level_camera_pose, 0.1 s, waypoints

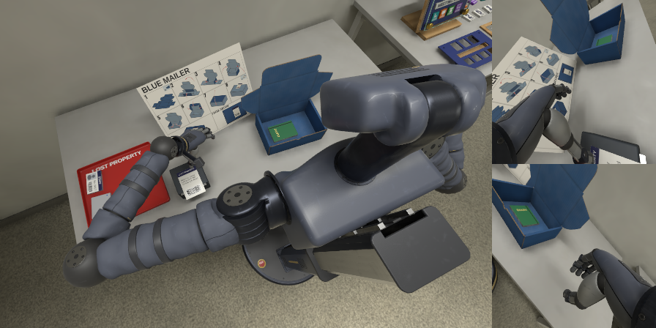R 498 713 539, 0 100 0, -69 0 72, 38, tips 15 20 124, 21 73 125, 4 73 125, -12 74 122, -27 76 109. L -170 759 366, 0 100 1, -49 1 -87, 96, tips 16 22 117, 21 -116 118, 4 -117 119, -12 -117 116, -28 -111 97. Base. Camera 880, -1 92 38, 100 1 0
R624678385500600500431500572038t500500500i500500500m500500500r500500500l500500500 L457690342500600501451501413096t500500500i500500500m500500500r500500500l500500500 B500500500

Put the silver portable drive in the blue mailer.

R625678385500600500430500572039t501500500i500500499m500499500 L442692334500600500461500408096i500500499r500499500l499498498
